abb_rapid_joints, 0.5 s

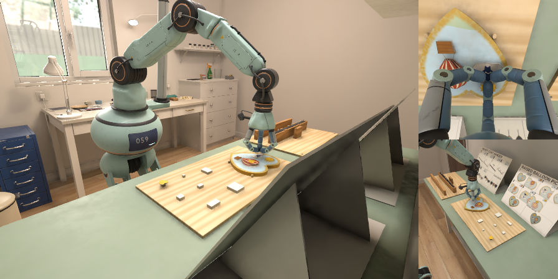R joints -17 47 77 -2 49 -42, 556 178 43, -1 1 -100, 49 87 0, 10, tips 0 -13 132, 11 6 132, -11 6 132. Torso joints 270. Base. Camera 946 -482 335, -66 68 -32, 71 70 1
MoveAbsJ [-16.8,47.5,76.6,-2.5,48.6,-42.4], vmax, fine, tool0;
g_MoveTo 9.5;
Set_thumb [0.0,-13.5,132.2];
Set_index [11.1,5.9,132.5];
Set_middle [-10.8,5.8,132.4];
Set_torso [269.7];
Set_base [0.0,0.0,0.0];

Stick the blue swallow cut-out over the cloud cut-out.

MoveAbsJ [-16.7,48.9,76.4,-2.5,47.3,-43.0], vmax, fine, tool0;
g_MoveTo 0.0;
Set_thumb [0.0,-12.7,131.8];
Set_index [8.3,5.5,130.9];
Set_middle [-8.1,4.7,130.7];
